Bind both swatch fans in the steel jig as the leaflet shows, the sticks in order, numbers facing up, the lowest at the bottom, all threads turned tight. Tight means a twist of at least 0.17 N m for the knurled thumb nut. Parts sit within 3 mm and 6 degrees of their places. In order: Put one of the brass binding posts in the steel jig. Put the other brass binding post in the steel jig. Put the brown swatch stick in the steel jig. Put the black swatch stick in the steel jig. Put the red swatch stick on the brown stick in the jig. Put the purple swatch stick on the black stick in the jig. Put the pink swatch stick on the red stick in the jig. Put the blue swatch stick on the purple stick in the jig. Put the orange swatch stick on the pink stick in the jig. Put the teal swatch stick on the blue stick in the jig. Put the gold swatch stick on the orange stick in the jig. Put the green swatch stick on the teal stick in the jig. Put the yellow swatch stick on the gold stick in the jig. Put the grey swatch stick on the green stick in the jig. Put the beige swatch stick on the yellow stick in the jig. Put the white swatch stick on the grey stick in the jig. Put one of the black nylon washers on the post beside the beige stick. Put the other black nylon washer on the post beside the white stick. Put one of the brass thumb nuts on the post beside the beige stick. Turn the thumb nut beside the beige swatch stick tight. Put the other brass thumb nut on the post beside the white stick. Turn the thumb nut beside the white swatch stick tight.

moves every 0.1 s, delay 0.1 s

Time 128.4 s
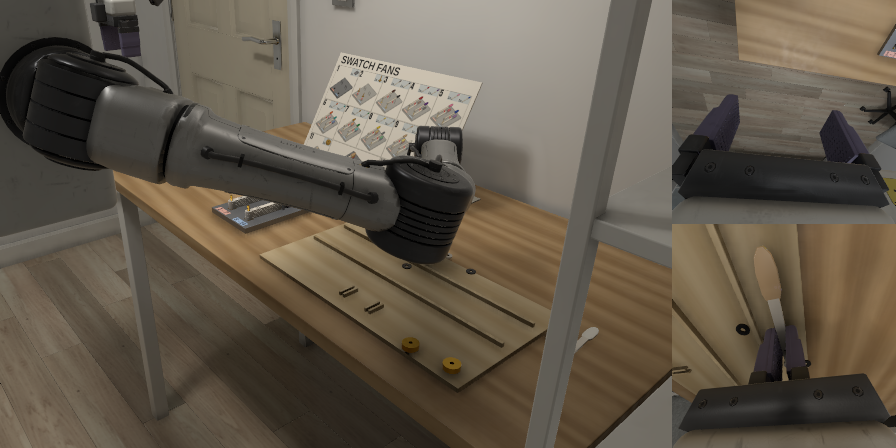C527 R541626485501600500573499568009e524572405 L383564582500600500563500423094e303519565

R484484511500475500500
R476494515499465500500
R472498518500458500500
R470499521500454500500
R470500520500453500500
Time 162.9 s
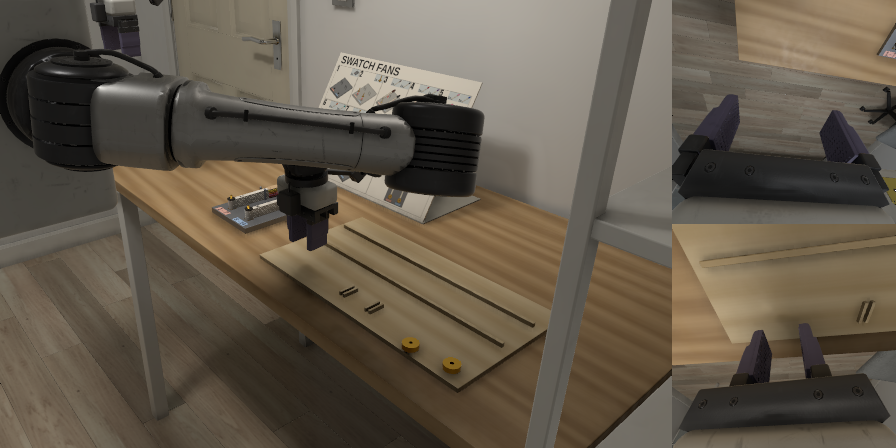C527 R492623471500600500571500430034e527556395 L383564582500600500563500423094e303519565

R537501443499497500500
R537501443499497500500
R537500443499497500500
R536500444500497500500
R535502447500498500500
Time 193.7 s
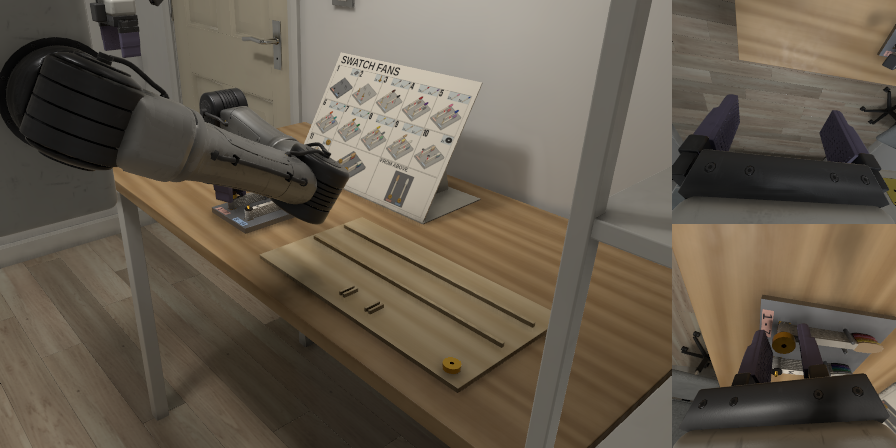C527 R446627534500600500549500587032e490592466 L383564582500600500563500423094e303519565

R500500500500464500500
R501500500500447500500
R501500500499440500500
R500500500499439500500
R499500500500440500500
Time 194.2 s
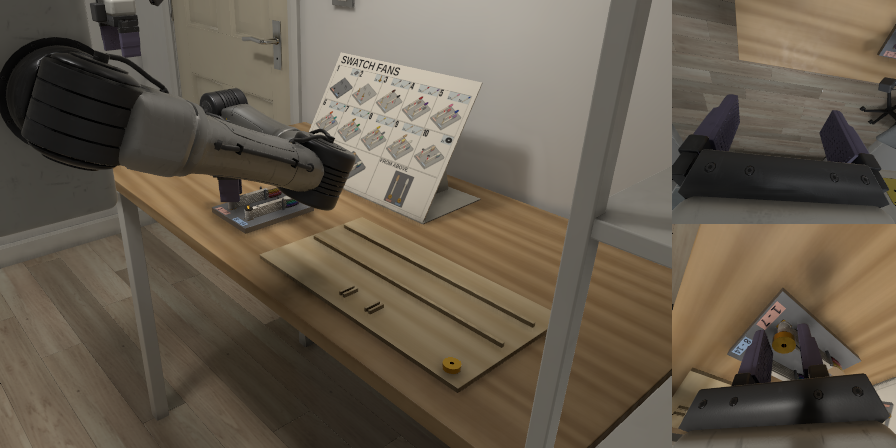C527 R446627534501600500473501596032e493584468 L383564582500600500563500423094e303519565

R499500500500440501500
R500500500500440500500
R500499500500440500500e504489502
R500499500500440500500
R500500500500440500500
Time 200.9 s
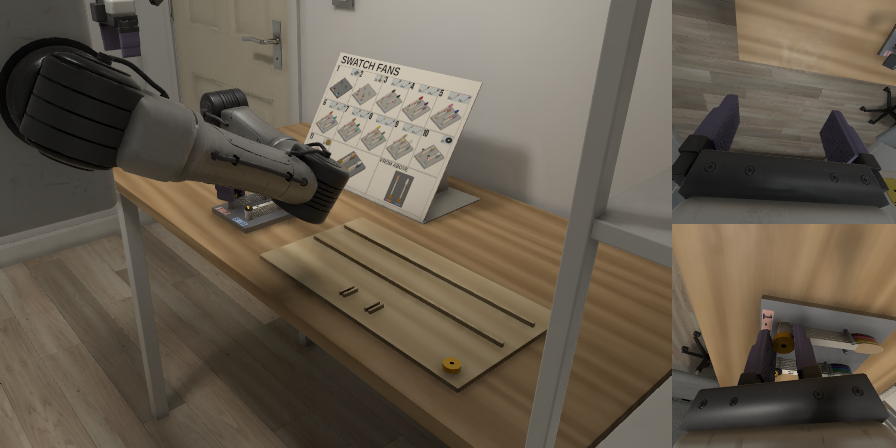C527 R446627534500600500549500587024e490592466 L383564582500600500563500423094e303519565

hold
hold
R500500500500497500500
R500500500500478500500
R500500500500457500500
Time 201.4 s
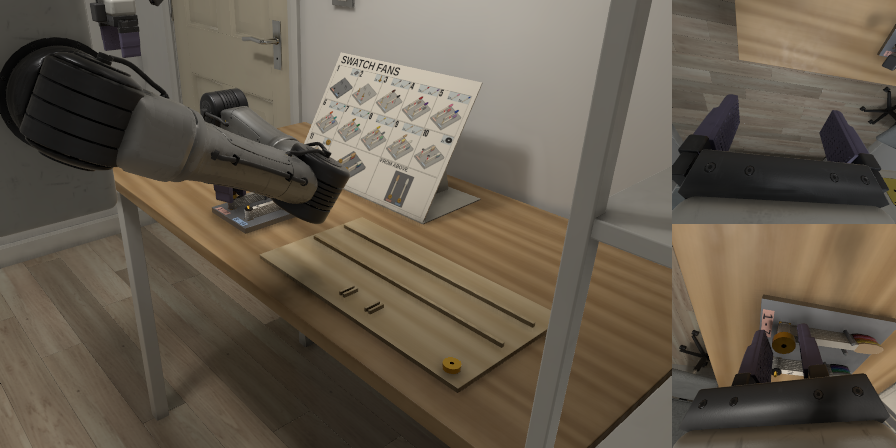C527 R446627534500600500538500593031e490591466 L383564582500600500563500423094e303519565

R501500500500447500500
R501500500500445500500
R500500500500445500500
R499500500500444500500
R499500500500445500500
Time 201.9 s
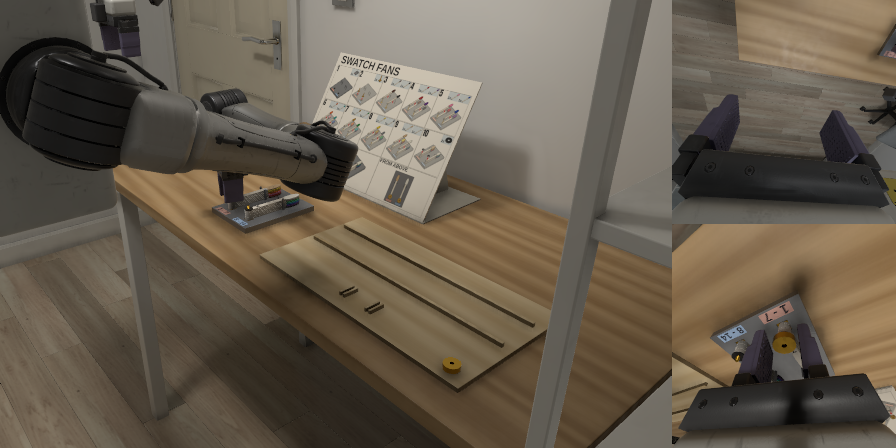C527 R446628534500600500452500588031e493584468 L383564582500600500563500423094e303519565

R500500500500445500500
R500500500500445500500
R500500500500448500468
R500500500500467500500
hold
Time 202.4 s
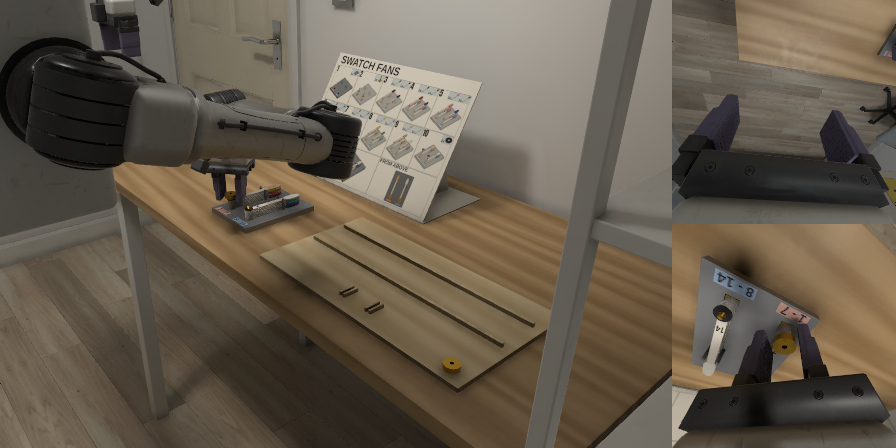C527 R446628534501600500400501508031e496576470 L383564582500600500563500423094e303519565

hold
hold
R500500500500500500500
R500500500500503500500
R500500500500519500500
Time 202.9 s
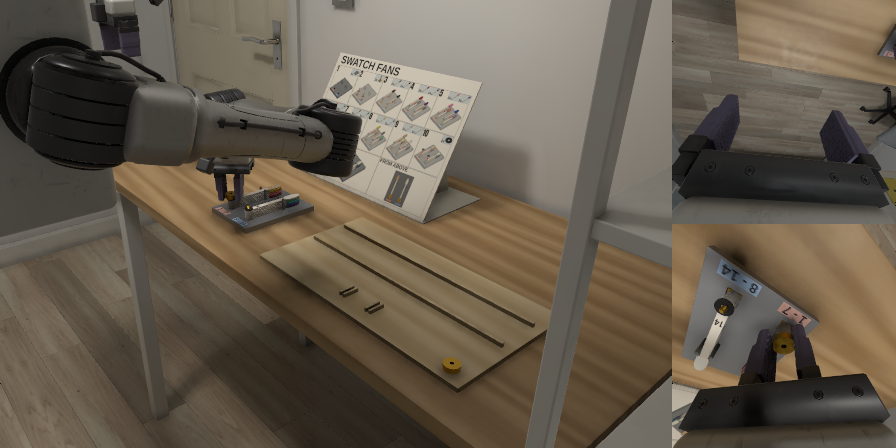C527 R446628534500600500400500507023e496576470 L383564582500600500563500423094e303519565

R500500500500537500500
R501500500500547500500
R501500500500549500500
R501500500500549500500
R500500500500545500500
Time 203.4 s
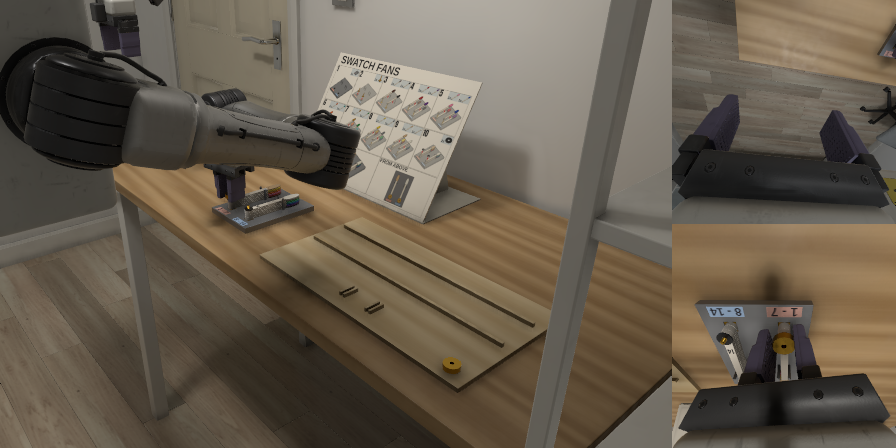C527 R446628534500600500434500575023e494581468 L383564582500600500563500423094e303519565

R500500499500529500500
R500500500500512500500
R501500500
hold
hold
hold
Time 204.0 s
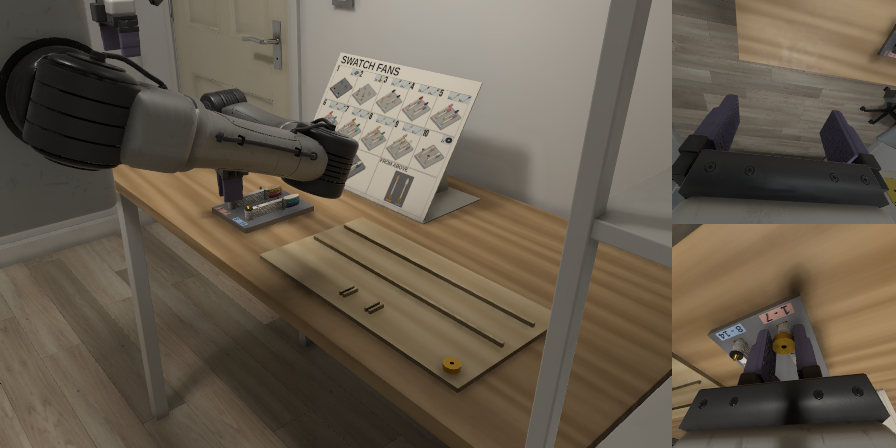C527 R446628534500600500455500589024e494583468 L383564582500600500563500423094e303519565

R501500500500521500500
R501500500500542500500
R500500499500551500500
R499500500500551500500e491518497
R499500500500551500500
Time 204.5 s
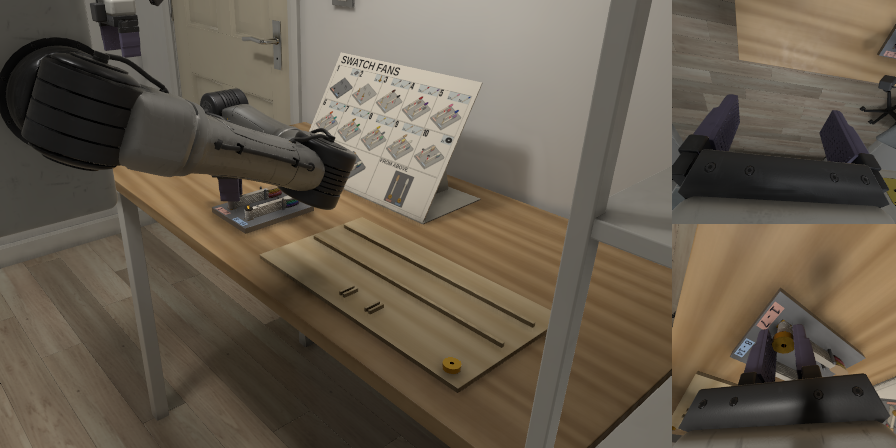C527 R446627534500600500518500598024e491588467 L383564582500600500563500423094e303519565

R500501500500549500500
R500501500500532500500
hold
R500500500
hold
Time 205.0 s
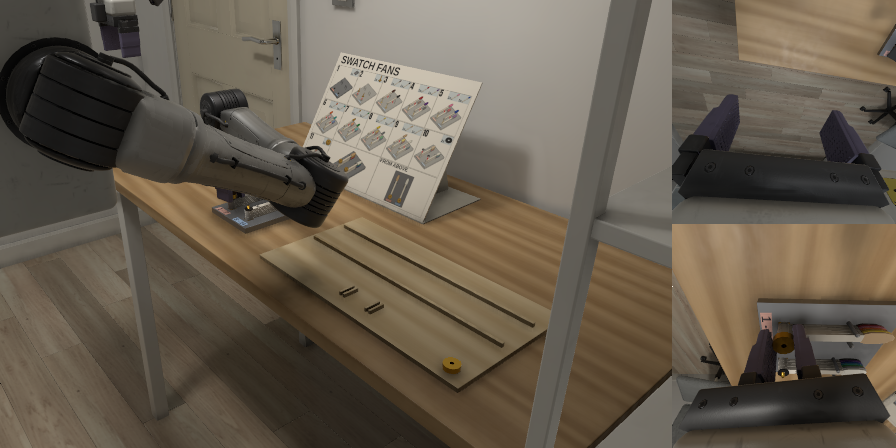C527 R446628534500600500561500579023e489593466 L383564582500600500563500423094e303519565

R500500500500500500510
R500500500500500500509
hold
hold
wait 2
R500500500500496500500
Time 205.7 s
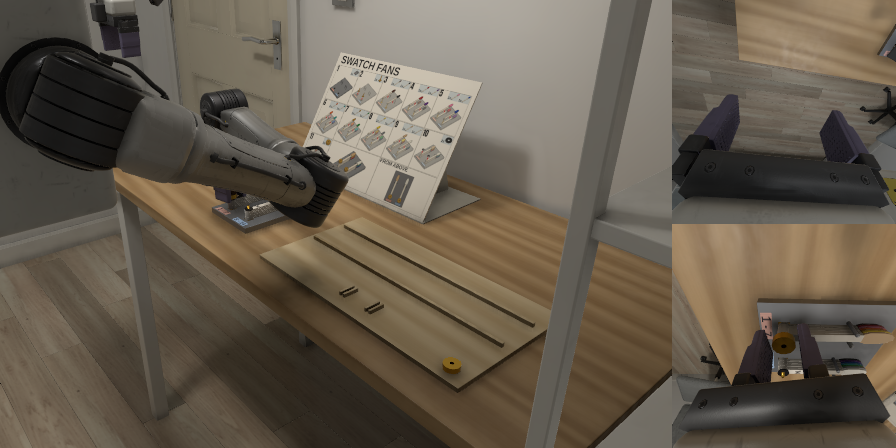C527 R446628534500600500561500579032e489593466 L383564582500600500563500423094e303519565

R500500500500476500500
R500500500500454500500
R501500500500443500500
R501500500500441500500
R500500500500441500500
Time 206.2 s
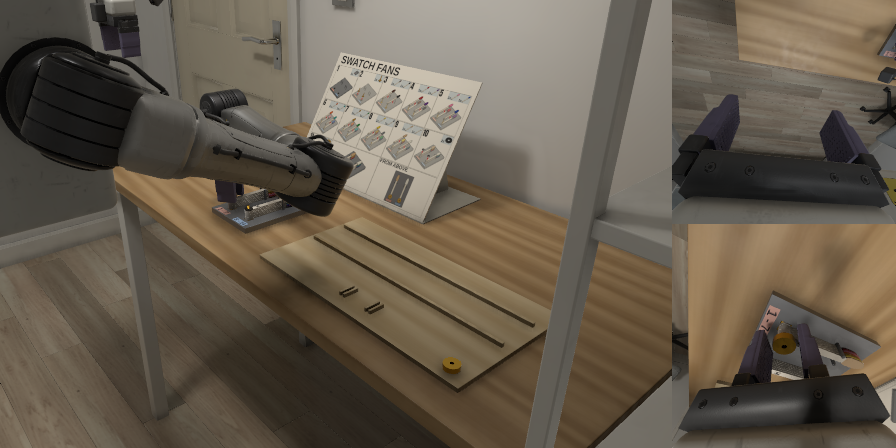C527 R446628534500600500511500599032e492588467 L383564582500600500563500423094e303519565

R500499500500441500500
R500499500500441500500
R500500500500441500500
R500500500500441500500
R500500500500445500468
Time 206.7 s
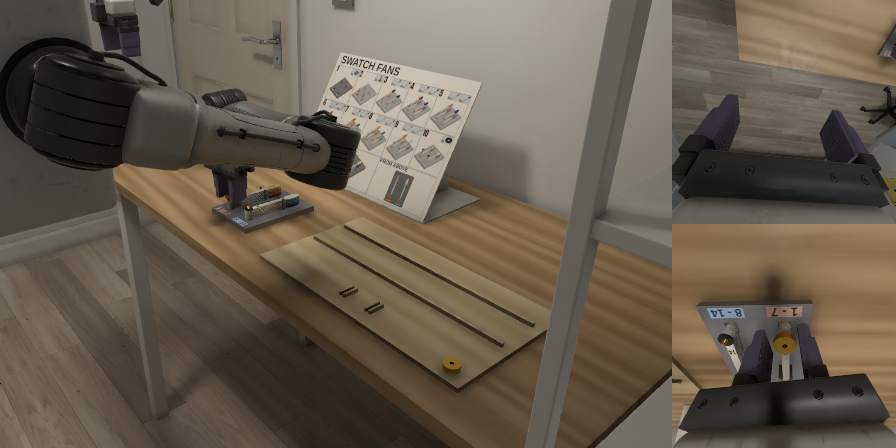C527 R446628534500600500412500547032e495578469 L383564582500600500563500423094e303519565

R500500500500465500500
R500500500500487500500
R499500500
hold
hold
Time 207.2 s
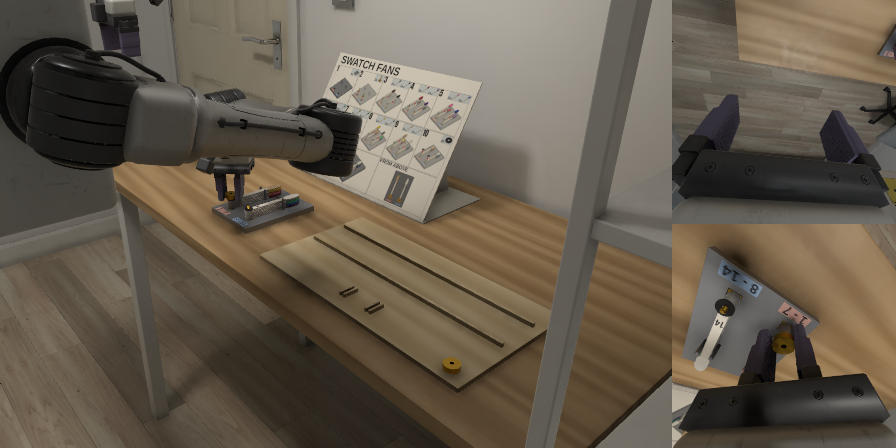C527 R446628534500600500400500507023e496575470 L383564582500600500563500423094e303519565

R500500500500503500500
R500500500500519500500
R500500500500538500500
R500500500500548500500
R501500500501549500500
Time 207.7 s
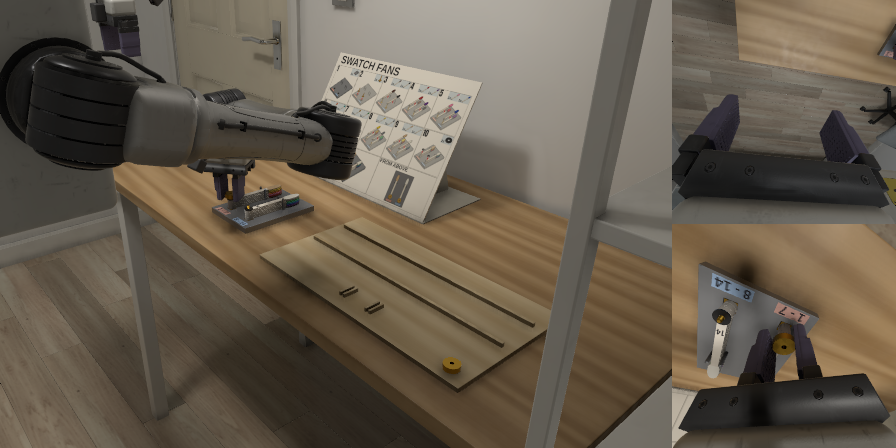C527 R446628534500600500408500540024e495578469 L383564582500600500563500423094e303519565

R501500500500548500500
R500500500500545500500
R501500500500529500500
R501500500500511500500
R501500500
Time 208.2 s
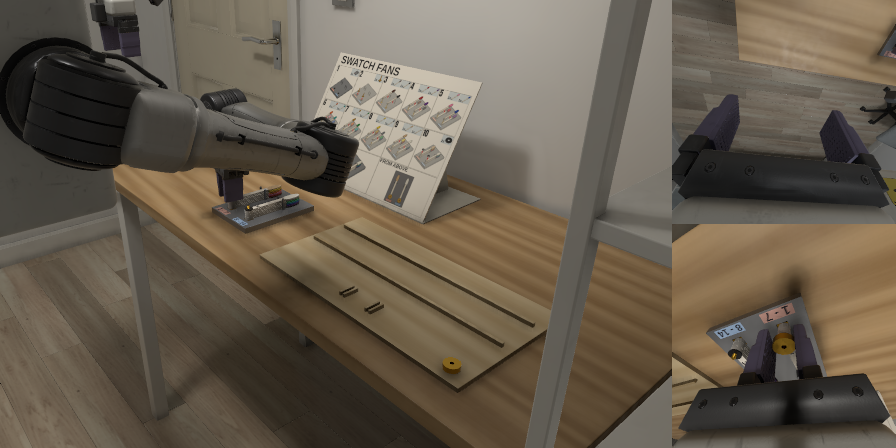C527 R446628534500600500455500589024e494582468 L383564582500600500563500423094e303519565

hold
R501500500500505500500
R501500500500522500500
R500500500500540500500
R499500499500549500500
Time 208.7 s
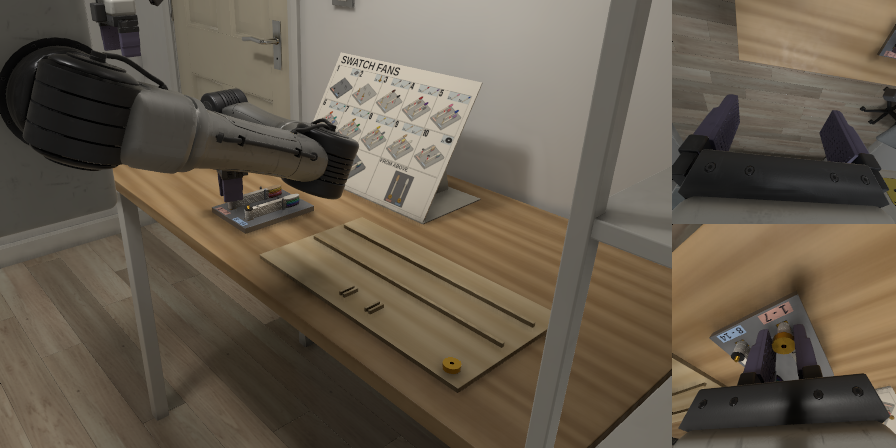C527 R446628534500600500474500597024e493585467 L383564582500600500563500423094e303519565

R499500500500551500500e492518497
R500500500499551500500
R500501500499549500500
R500501500500532500500
hold
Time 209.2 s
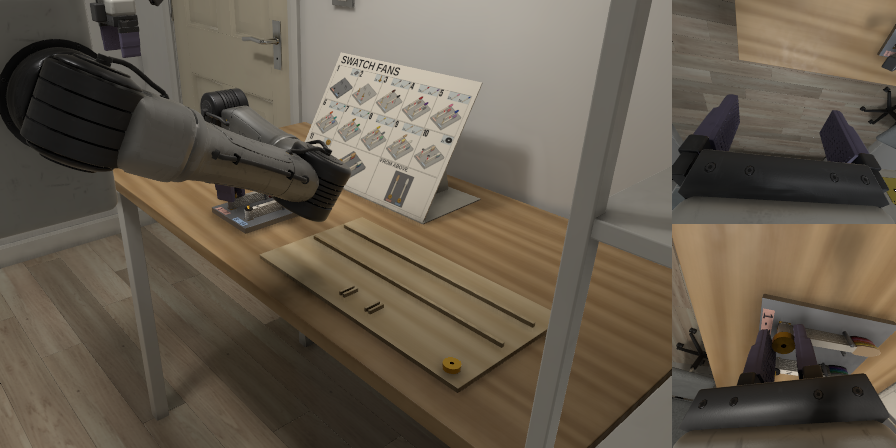C527 R446628534500600499558501582024e489592466 L383564582500600500563500423094e303519565

hold
hold
R501500500500500499510
hold
hold
R500500500
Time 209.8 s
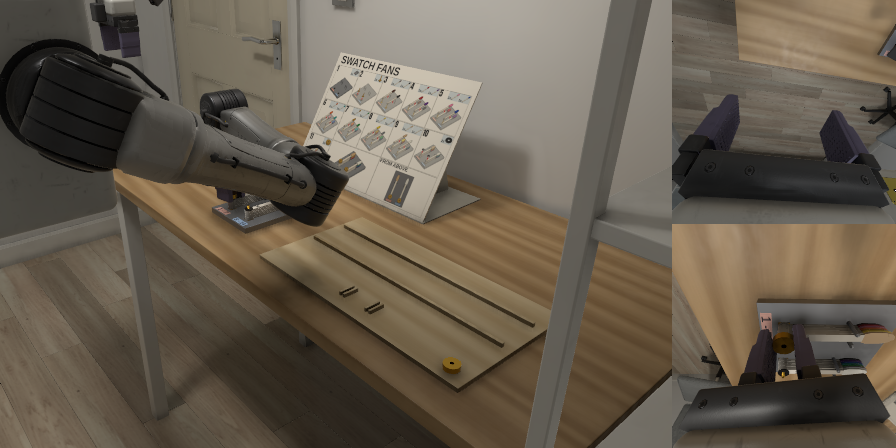C527 R446628534500600500562500579023e489593466 L383564582500600500563500423094e303519565

hold
hold
R500498500
R500493500
R502490497500498500500
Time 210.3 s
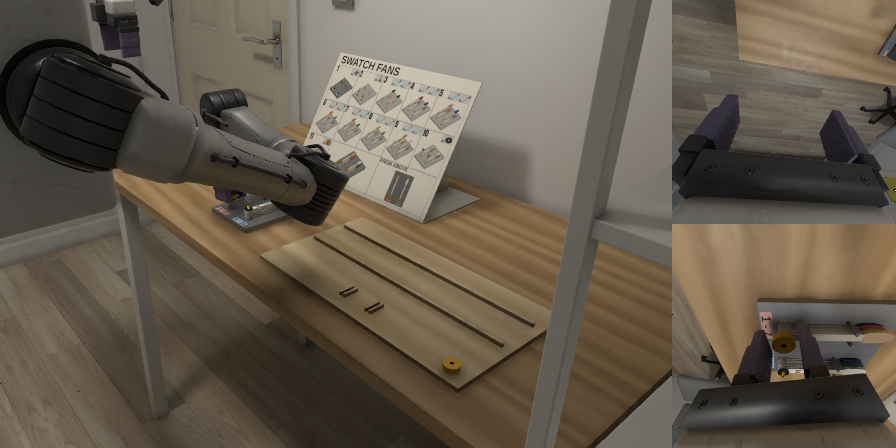C527 R446626534500600500561500579033e489592466 L383564582500600500563500423094e303519565

R505489493500495500500
R511492485500490500500
R518496475500483500500
R527499463500476500503
R534500453499469500500
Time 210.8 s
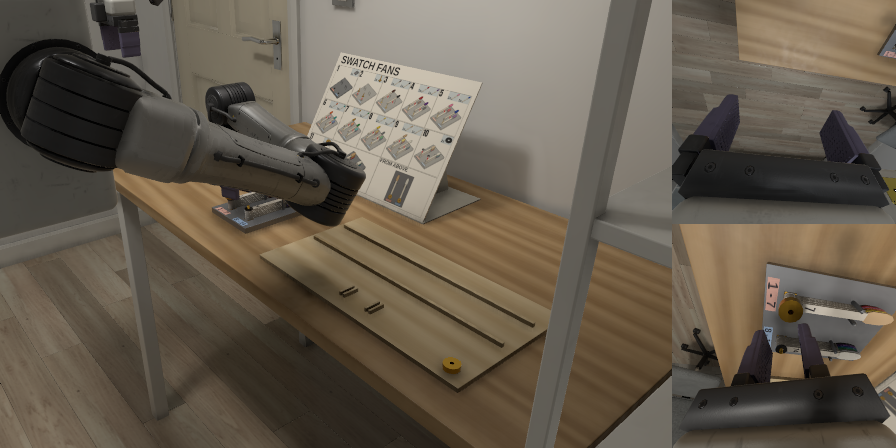C527 R453623524501600500540499591033e499590457 L383564582500600500563500423094e303519565

R538500446499465500500
R540500444500463500500
R541501442500462500500
R541501442499461500500
R541500443499461500500
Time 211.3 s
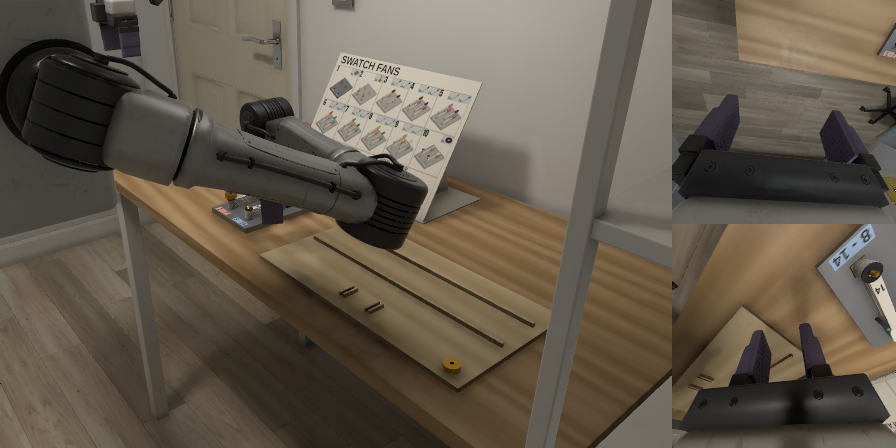C527 R475623495501600501474500597036e518583426 L383564582500600500563500423094e303519565

R541500443499462500500
R540500443499462500500
R541500442499462500500
R541500443500462500500
R540500443500462500500e491472431
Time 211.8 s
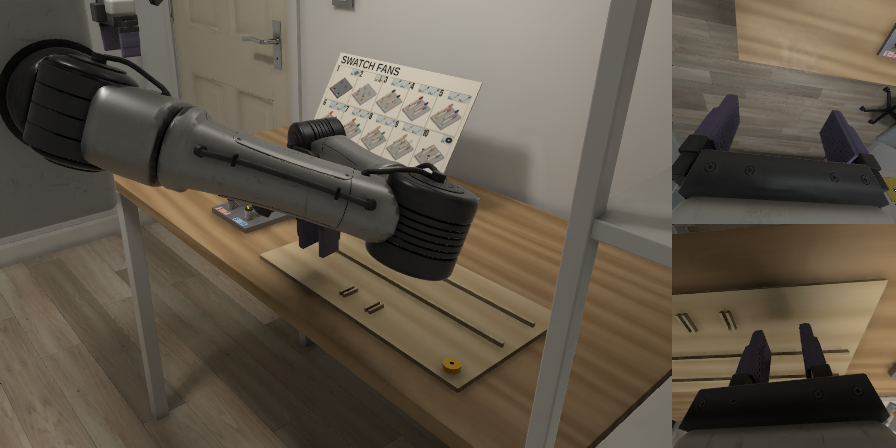C527 R497623465501600500418500557036e523571387 L383564582500600500563500423094e303519565

R540500443500461500500
R541500443500461500500
R541501443499462500500
R540501443499462500500
R540500444500462500500
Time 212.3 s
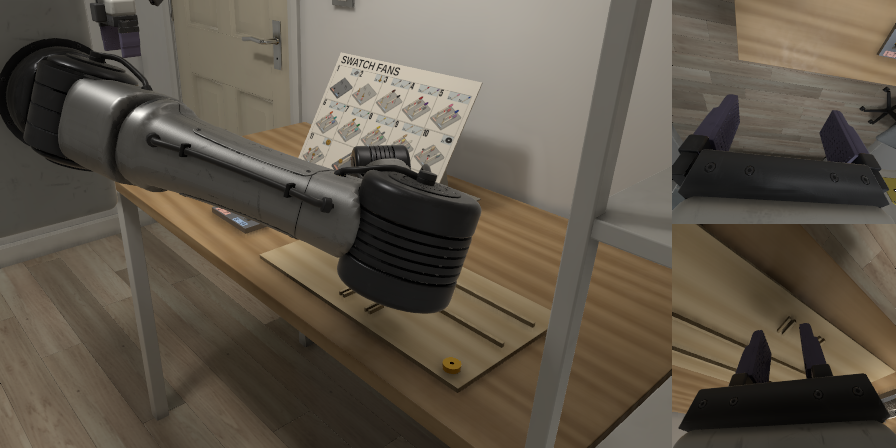C527 R519623435500600500400500491036e513559356 L383564582500600500563500423094e303519565

R540500445500462500500
R536504450500466500500
R530511458500471500500
R522516470500478499500
R514516481500486499500
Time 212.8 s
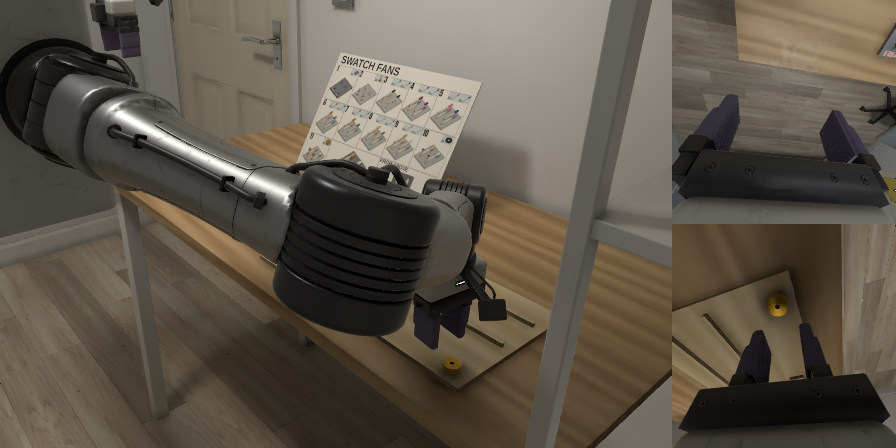C527 R537627412500600501420500440036e504553342 L383564582500600500563500423094e303519565

R507511489499492500500
R503505496499497500500
hold
hold
hold
R500502501
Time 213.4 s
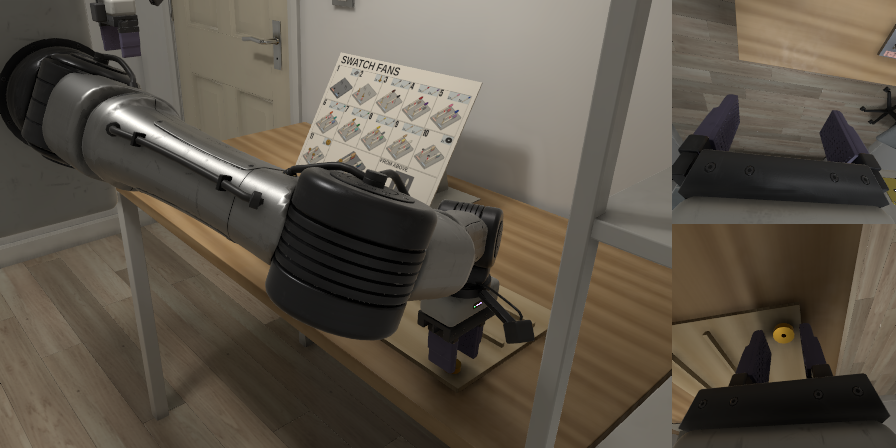C527 R539630409500600500425500434036e504554342 L383564582500600500563500423094e303519565

R500505501
R500508501
R500510500
R500508500
R500505500500500500464
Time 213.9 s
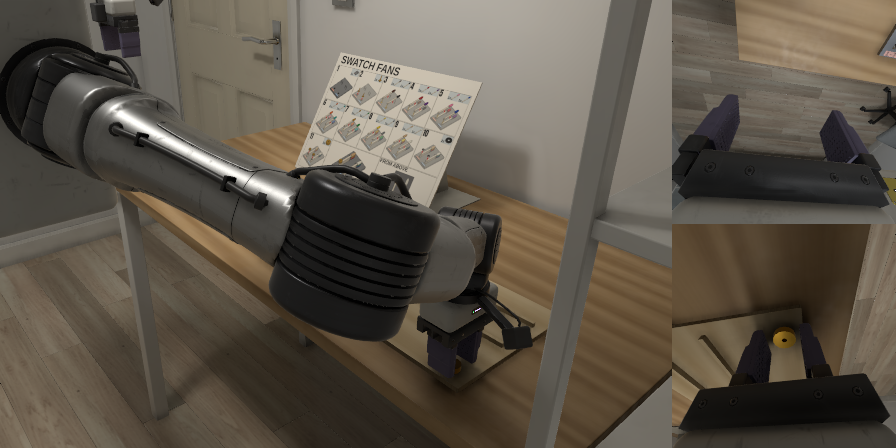C527 R539634409500600500425500434036e504555343 L383564582500600500563500423094e303519565

hold
hold
hold
hold
hold
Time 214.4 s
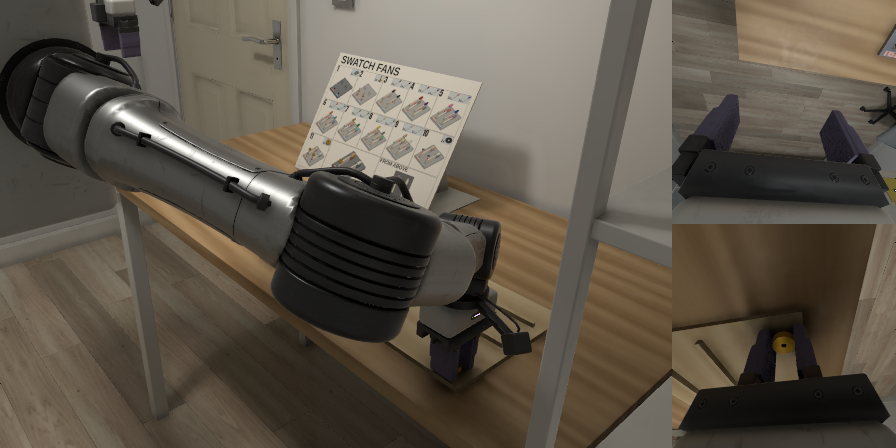C527 R539634409500600500425500434023e504555343 L383564582500600500563500423094e303519565

R500499500
R500494500
R499487501
R497478505500496499500
R493474510500492500500
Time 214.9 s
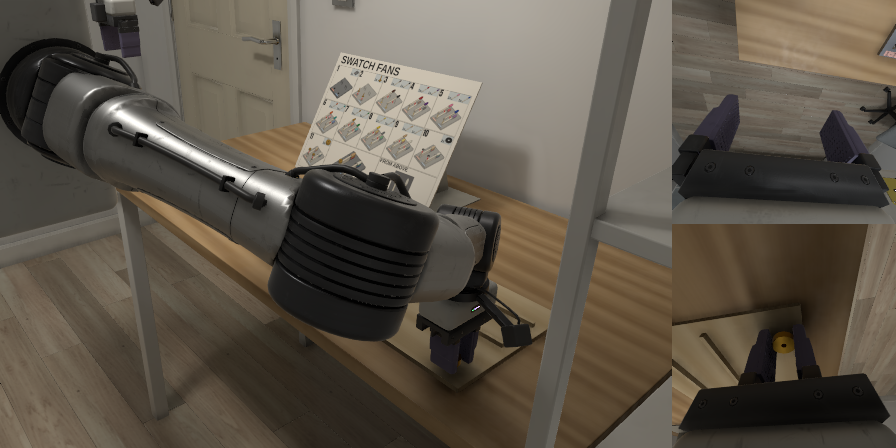C527 R539629410500600500426500433023e504554342 L383564582500600500563500423094e303519565

R486480520500485500500
R479489531500478500500
R470497543500469500500e518506521
R464499551500463501500e523510530
R462499555500460501500e526514538
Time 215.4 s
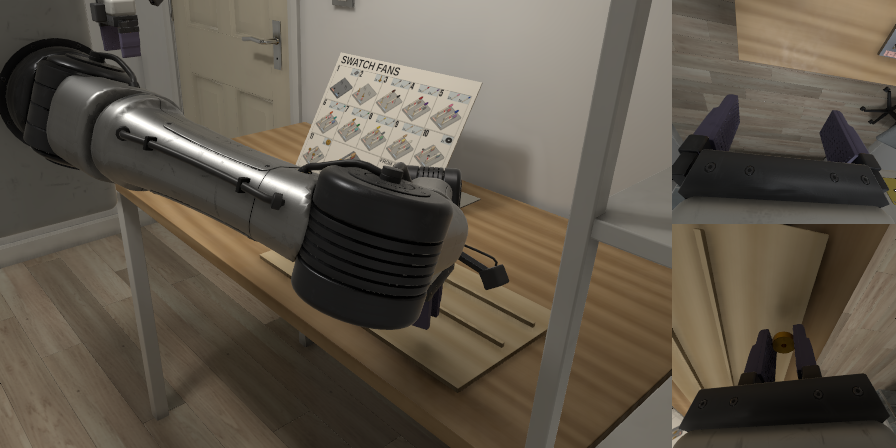C527 R526623428500600500463500407023e510556350 L383564582500600500563500423094e303519565

R460500556500459500500e526517543
R460500557500458500500e526517549
R460500556500458500500e525514556
R461500557500458501500
R461500557500459500500
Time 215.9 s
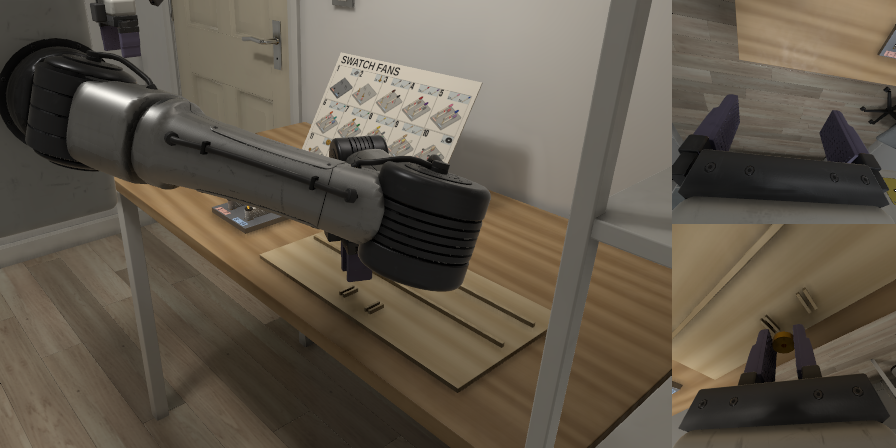C527 R504623457500600500539500408023e523564379 L383564582500600500563500423094e303519565

R460500557500459500500
R460500557501458500500
R460500556500458501500
R461500556500459501500
R460500556500459500500
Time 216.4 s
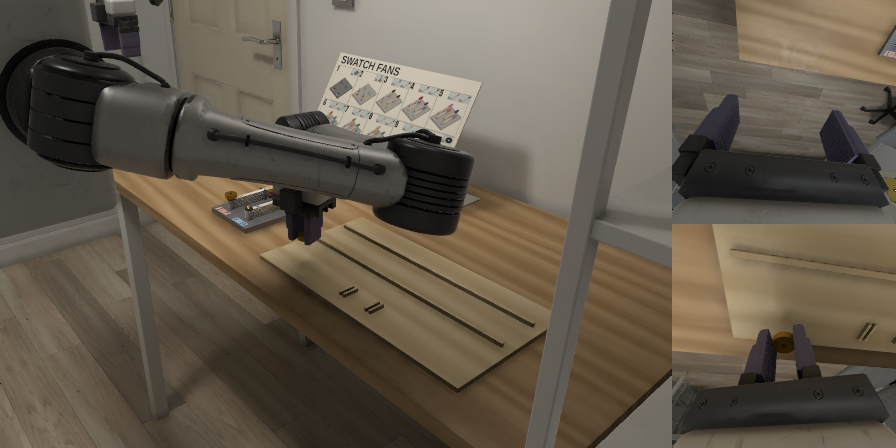C527 R482623487500600499592500461023e524569417 L383564582500600500563500423094e303519565

R460499556501459500500
R461499555501459500500
R463500553500460500500
R468500545500466500500
R474499537501473500500
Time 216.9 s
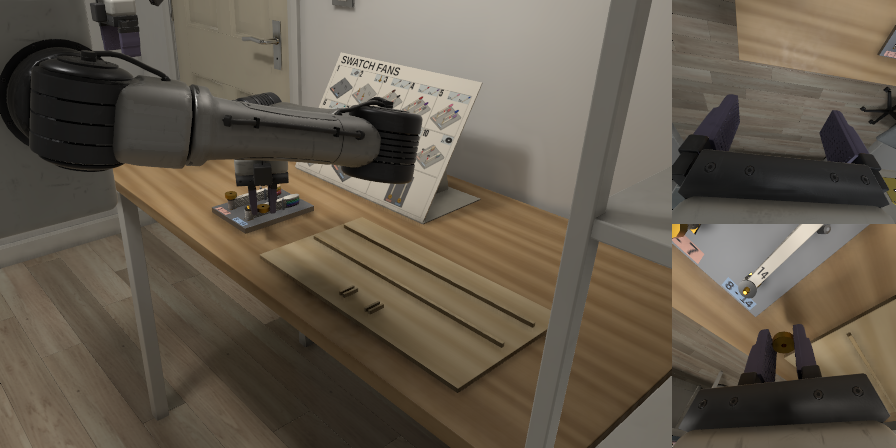C527 R462623514500600499595500531023e513568451 L383564582500600500563500423094e303519565

R483500524501482500500
R490500514501489500500
R496500506500495501500
hold
R501500500500500500500
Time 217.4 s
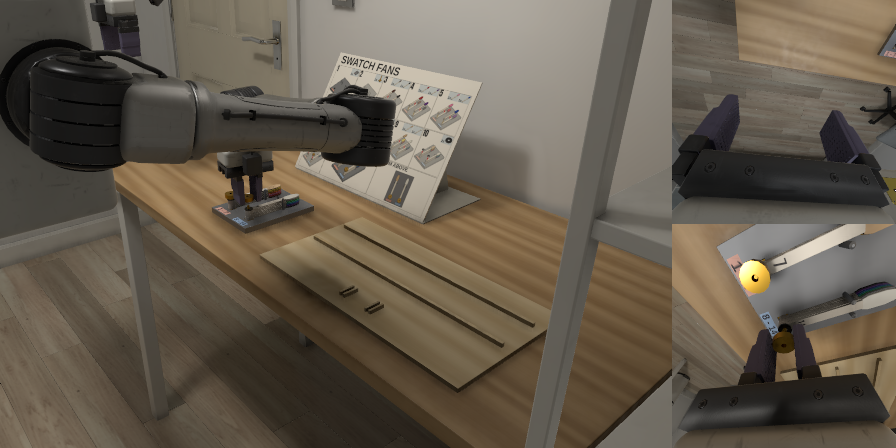C527 R456623522499600500587501549023e508568459 L383564582500600500563500423094e303519565

hold
hold
R501501500
R501503500
R500504500
R500504500
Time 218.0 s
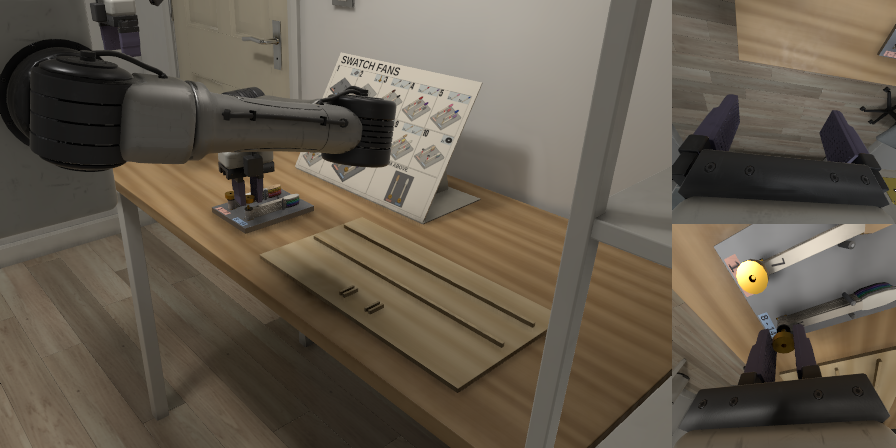C527 R457624521500600500587500549023e508568459 L383564582500600500563500423094e303519565

R500504500
R500504500
R500504500
R500503500
R500502500
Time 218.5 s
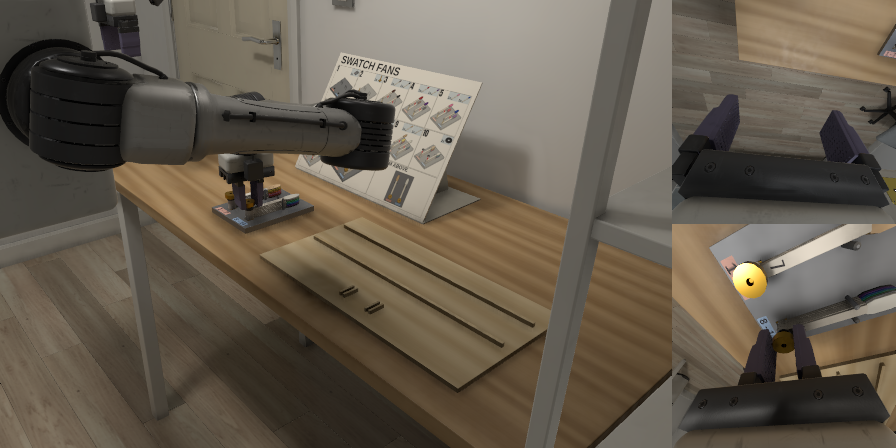C527 R456626521500600500587500549023e508569459 L383564582500600500563500423094e303519565

hold
hold
R500501500500525499500
R500501500500549499500
R500501500500559500500
R500501500501561500500
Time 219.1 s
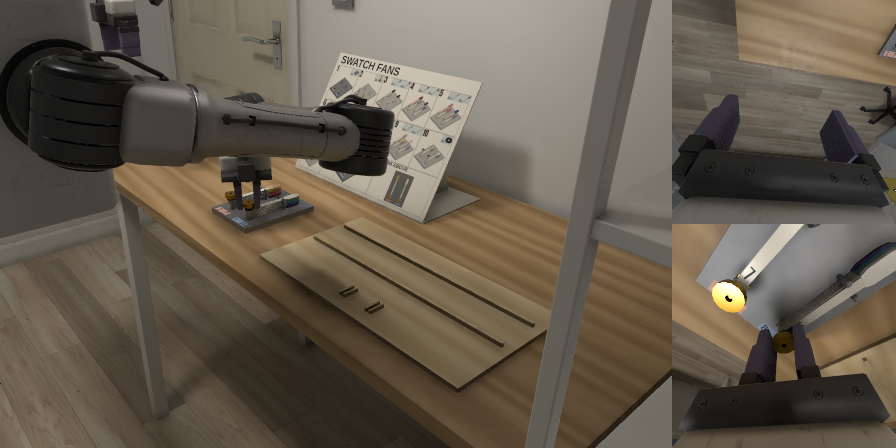C527 R456627521500600499600500496022e507572458 L383564582500600500563500423094e303519565

R500500500501561500500
R500501500500561500500
R500501501500561500500
R500501501500561500500
R500500501501560500500e495518495
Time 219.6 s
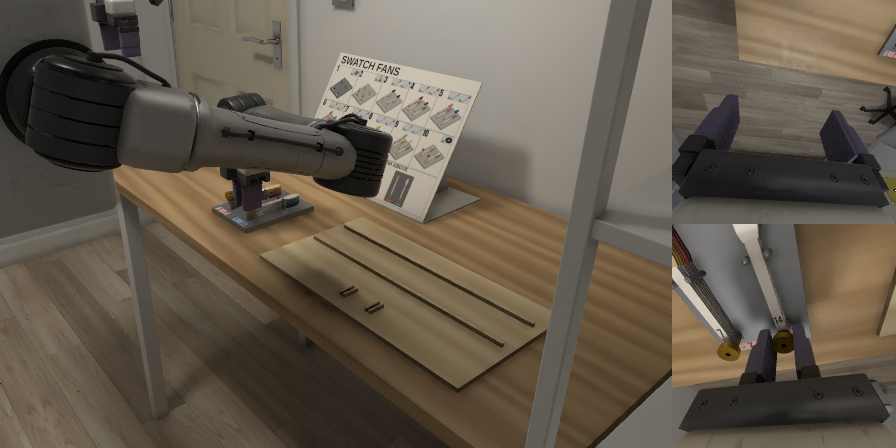C527 R456627521500600499540499408022e506579457 L383564582500600500563500423094e303519565

R500501501501560500500
R500501501501561500500
R501500501500561500500
R501500501500561500500e491520496
R501501501501560500500
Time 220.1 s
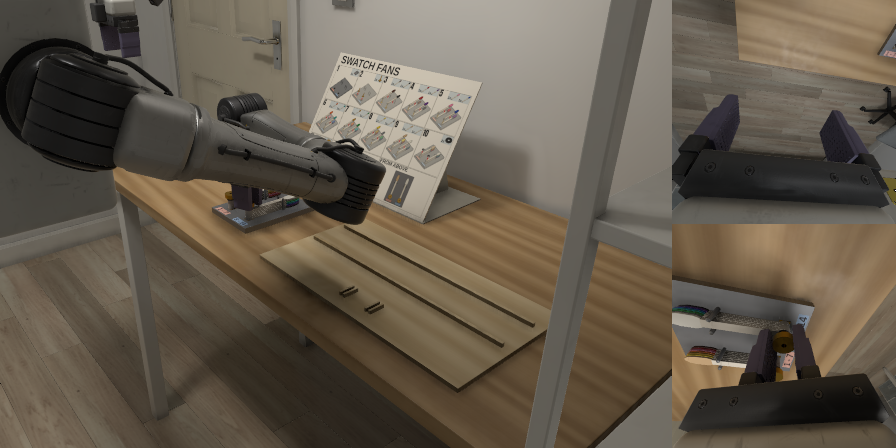C527 R456627521499600499436499423022e502589454 L383564582500600500563500423094e303519565

R501501501501560499500
R501500501500561499500
R501500501500561499500e486522497
R501501501500561499500
R501501500501559499500e490514498
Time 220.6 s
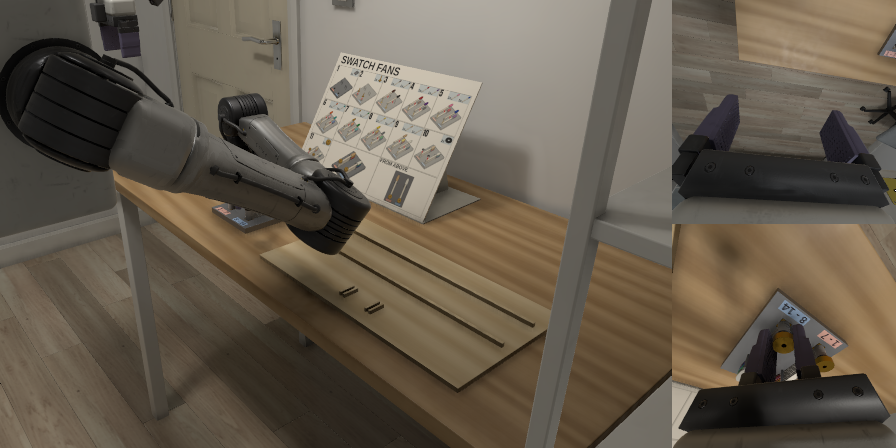C527 R456627522500600500403500523022e495600453 L383564582500600500563500423094e303519565

R501501500501558500500e495507498
R501500500500558500500e499502499
R501500500500558500500e503496501
R501501500500558499500e503496501
R501501500500558500500e500500500
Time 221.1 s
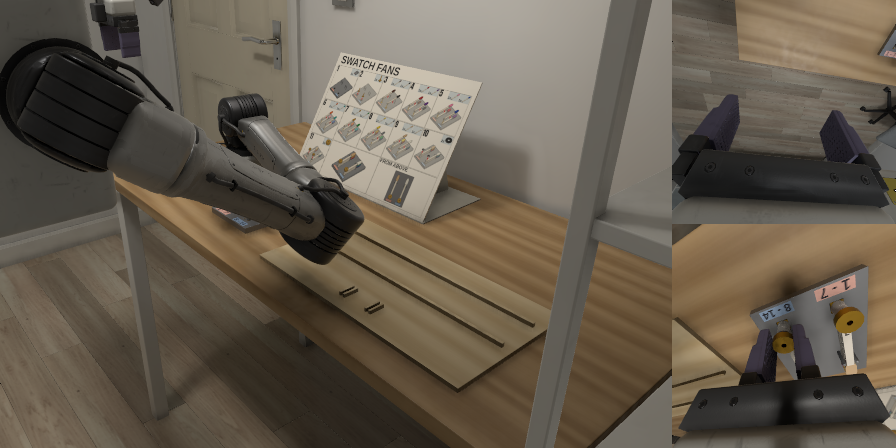C527 R456627521500600501473499596022e495601452 L383564582500600500563500423094e303519565

R501501500499557500500e500499501
R501500500499557500500
R501500500500543499500
R500501500500520499500
hold
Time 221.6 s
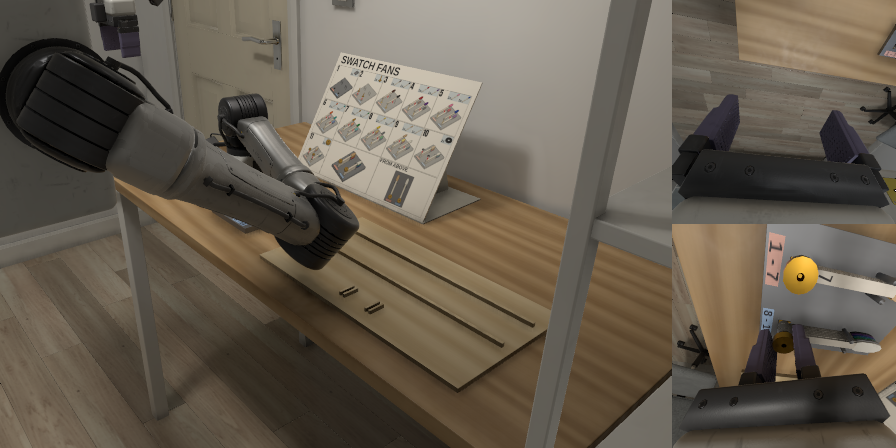C527 R456627521500600500551500586022e493604452 L383564582500600500563500423094e303519565

hold
R501500500500500500510
hold
hold
hold
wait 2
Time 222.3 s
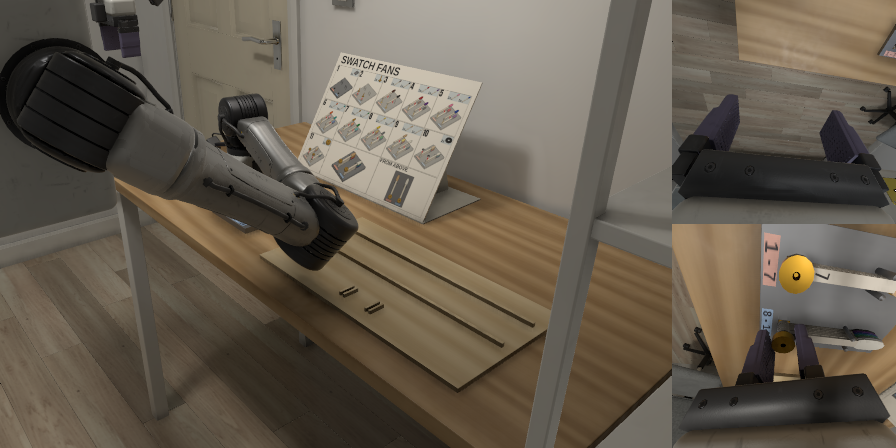C527 R457627521500600500551500586032e493604452 L383564582500600500563500423094e303519565

R499500500
R499500500501485500500e517479502
R499500500500461500500e529460505
R502499500500445500500
R501500500500440500500
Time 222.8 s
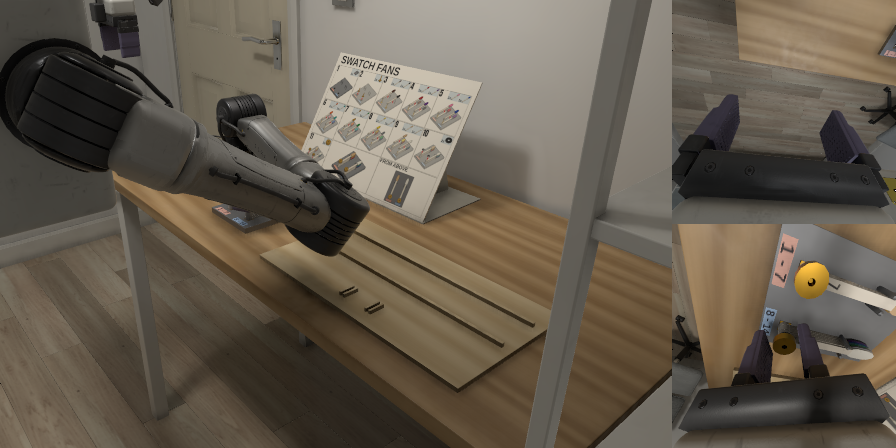C527 R457627522501600500517500598032e500592454 L383564582500600500563500423094e303519565

R498501499500439501500
R499500500500439500500
R501499501500440500500
R501499500500440500500
R500500499500440500500
